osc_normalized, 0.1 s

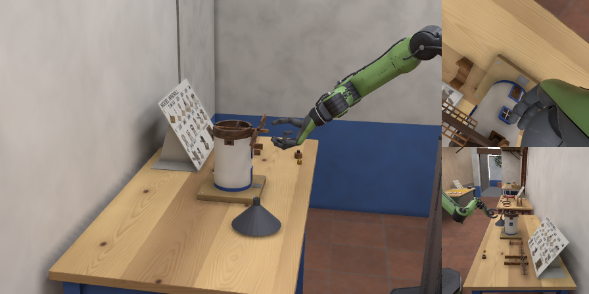R 415 -540 1029, 41 -91 0, 2 1 -100, 41, tips 15 19 125, 24 74 125, 7 75 125, -10 41 66. Base. Camera 2041 408 1643, -76 -55 -34, -58 81 0

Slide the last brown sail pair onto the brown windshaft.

[-0.032, 0.007, 0.008, -0.001, 0.009, -0.013, 0.16, 0.000, 0.000, 0.000, 0.000, 0.000, 0.000, 0.000, 0.000, 0.000, 0.000, 0.000, 0.000, 0.000, 0.000, 0.000]
